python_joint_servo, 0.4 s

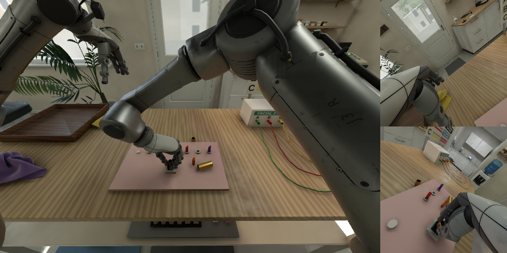R joints 128 10 -109 86 -60 91 -20, 448 96 62, 0 0 -100, 23 -97 0, 7, tips 16 38 134, 25 62 136, 6 59 135, -11 54 131. L joints 79 68 -29 113 79 -108 55, 608 294 330, 0 0 -100, -100 0 0, 104, tips 9 10 133, 25 -112 135, 7 -113 135, -11 -113 131. Torso joints 584. Camera 143 7 449, 81 4 -59, 5 -100 0
right.servo_j([2.232, 0.168, -1.897, 1.497, -1.047, 1.586, -0.342])
right.gripper.move(0.007)
right.move_thumb(0.016, 0.038, 0.134)
right.move_index(0.025, 0.062, 0.136)
right.move_middle(0.006, 0.059, 0.135)
right.move_ring(-0.011, 0.054, 0.131)
left.servo_j([1.383, 1.184, -0.499, 1.972, 1.381, -1.885, 0.969])
left.gripper.move(0.104)
left.move_thumb(0.009, 0.010, 0.133)
left.move_index(0.025, -0.112, 0.135)
left.move_middle(0.007, -0.113, 0.135)
left.move_ring(-0.011, -0.113, 0.131)
torso.move(0.584)

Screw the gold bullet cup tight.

right.servo_j([2.115, 0.178, -2.007, 1.289, -0.594, 1.658, 0.242])
right.gripper.move(0.000)
right.move_thumb(0.016, 0.049, 0.130)
right.move_index(0.023, 0.052, 0.132)
right.move_middle(0.006, 0.057, 0.134)
left.servo_j([1.381, 1.185, -0.498, 1.974, 1.382, -1.884, 0.970])
torso.move(0.585)
